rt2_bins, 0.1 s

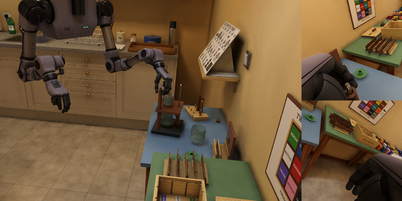R 346 -285 251, 2 -5 -100, 100 2 2, 24, tips 15 27 125, 22 66 125, 5 66 125, -11 40 66, -27 38 60. L 541 203 262, 6 -37 -93, -100 -3 -6, 30, tips 15 -24 125, 22 -69 126, 5 -69 125, -11 -41 64, -27 -38 58. Base. Camera 1352 -854 792, -58 70 -40, 75 65 5

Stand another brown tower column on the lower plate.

0 128 128 128 128 128 128 193 128 128 128 128 128 128 128 128 128 128 128 128 128 128 128 127 131 135 128 128 128 177 128 128 128 128 128 128 128 128 128 128 128 128 128 128 128 128 128 128
